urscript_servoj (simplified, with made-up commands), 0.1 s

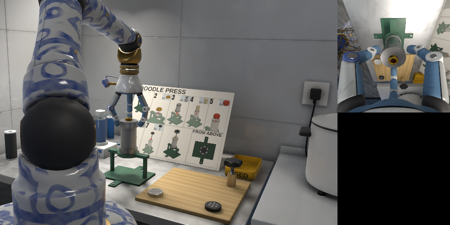R joints -44 43 -43 76 29 71 32, 574 176 970, 0 -1 -100, 85 -53 0, 67, tips 0 -41 147, 36 21 147, -36 21 147. Torso joints 508. Base. Camera -317 -340 1202, 90 38 -19, 40 -92 4
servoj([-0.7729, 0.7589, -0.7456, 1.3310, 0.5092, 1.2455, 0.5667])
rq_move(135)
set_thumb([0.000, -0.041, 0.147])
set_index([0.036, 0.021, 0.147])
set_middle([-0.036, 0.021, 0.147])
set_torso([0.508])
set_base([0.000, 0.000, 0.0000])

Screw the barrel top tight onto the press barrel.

servoj([-0.7732, 0.7610, -0.7475, 1.3303, 0.5118, 1.2461, 0.5815])
rq_move(169)
set_thumb([0.000, -0.034, 0.147])
set_index([0.029, 0.017, 0.147])
set_middle([-0.029, 0.017, 0.147])
